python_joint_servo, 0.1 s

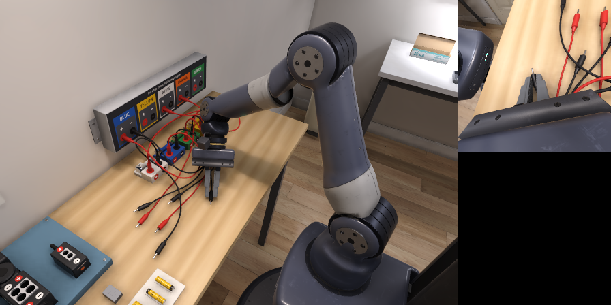R joints 11 37 92 28 80 37, 423 37 16, -31 52 -79, 86 51 0, 10. Torso joints 361. Base. Camera 146 486 625, 35 -67 -66, -86 -51 7
arm.servo_j([0.184, 0.641, 1.598, 0.485, 1.389, 0.645])
arm.gripper.move(0.010)
torso.move(0.361)
base.move(0.000, 0.000, 0.000)

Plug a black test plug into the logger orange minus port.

arm.servo_j([0.184, 0.634, 1.596, 0.486, 1.396, 0.653])
arm.gripper.move(0.000)
